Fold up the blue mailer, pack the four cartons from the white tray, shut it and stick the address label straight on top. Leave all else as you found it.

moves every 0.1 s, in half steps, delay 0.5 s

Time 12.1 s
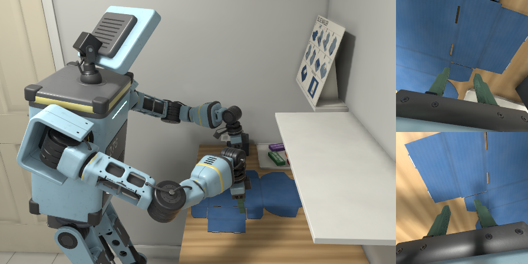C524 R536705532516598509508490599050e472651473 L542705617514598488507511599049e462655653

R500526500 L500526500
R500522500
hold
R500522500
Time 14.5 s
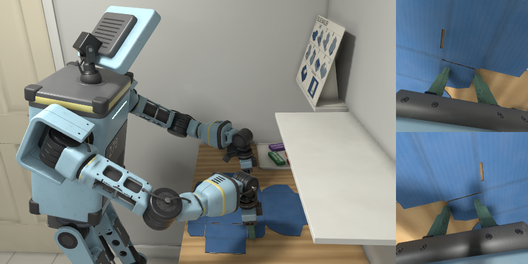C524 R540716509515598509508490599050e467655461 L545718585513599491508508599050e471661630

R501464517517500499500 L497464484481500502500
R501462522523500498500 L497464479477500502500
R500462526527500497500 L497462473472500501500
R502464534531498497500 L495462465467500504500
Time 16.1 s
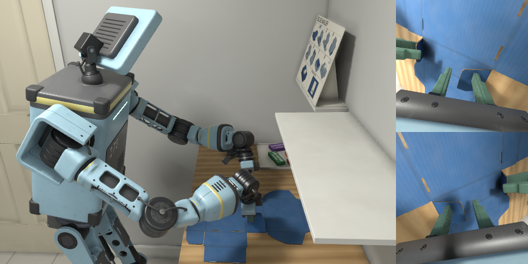C524 R542706528517588545508453588043e466658462 L543708553510588453507547588043e472665620

R490446476481502497504e507476462 L493446523517498495508
R467424469474502496500 L471426539525496493500
R436422478473502499500 L442422532526498495500
R413456477477500503500 L419456540525500498500
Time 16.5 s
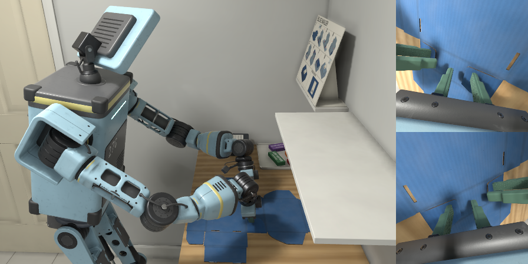C524 R541712532518588545507453588042e466659467 L542713549511588453507546588038e471666616

R408480469480500504500 L416480548522502499500e477504558
R407506458483500505500 L416506559516502502500e466510567
R408524449487500506503 L418522567512500503503
R405534443490500507500 L417534574512500503500
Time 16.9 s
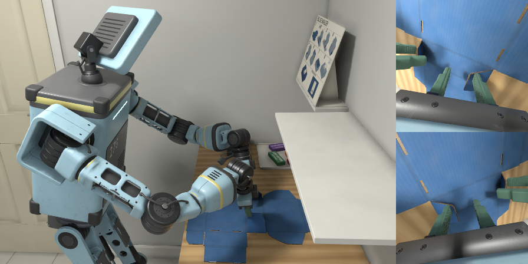C524 R534699527520593529508468595046e467655458 L536700555515593467507532595046e471664624

R405534443491498504503e448510436 L418534573512500503500
R409536446491498504500 L422534571511500504500
R414538448491500504500 L425536568510502502500
R436544463493500505500 L445544548507502501500
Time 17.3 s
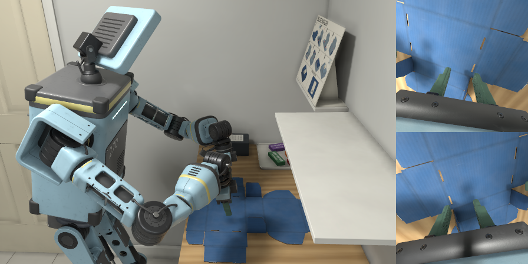C524 R515698518518597518508481598047e460657446 L518700566515597479508520598047e464666637

R464552483495500504500 L469554524505500502500
R487554495 L488554507
R497548499 L496548502
R500530500 L499530498
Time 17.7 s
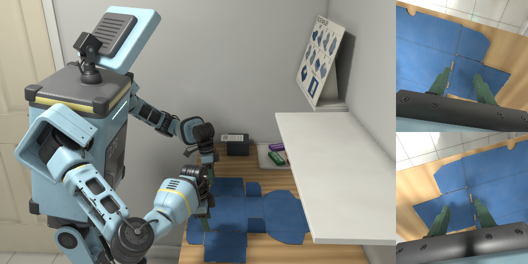C524 R495705506516598511508488599050e449659433 L501707582514598486508512599049e451668652

hold
L500512500
hold
L499512498
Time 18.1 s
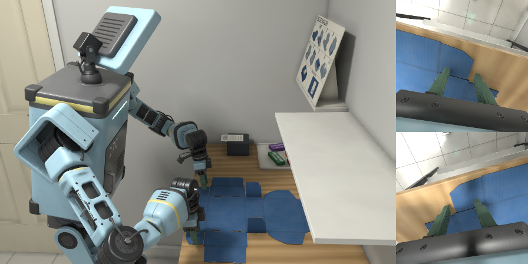C524 R491716504514599509508490599050e444662432 L497717585513598489508510599049e445670655

R498506505 L498508495
R499502512 L494504487
R498502516 L494502481
R500500520 L495502478
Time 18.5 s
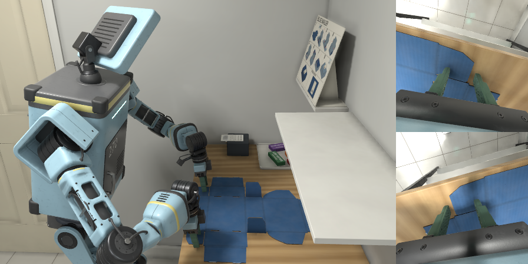C524 R491716504515599508508490599050e444662432 L497717585514599490508509599049e446670654

R500492515506500499500 L496492482494502501500
R500480511510500498500 L498480486489502500500
R501468513514500498500 L498470486483500501500
R501466517519500498500 L497466484481500502500
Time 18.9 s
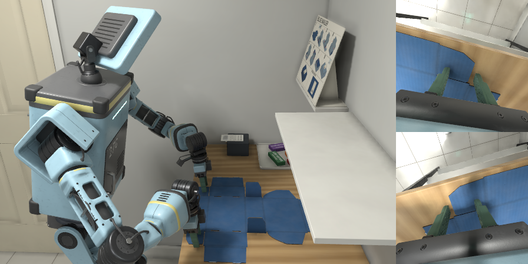C524 R491716505514599508509491599051e445663433 L497717583513599490508509599050e446671653

R501464522523500498500 L497464479477500503500
R500462526527500497500 L497462473471500504500
R502460534533500496500e485492480 L495462465466500502500
R503462542538500497500 L494462457462502503500
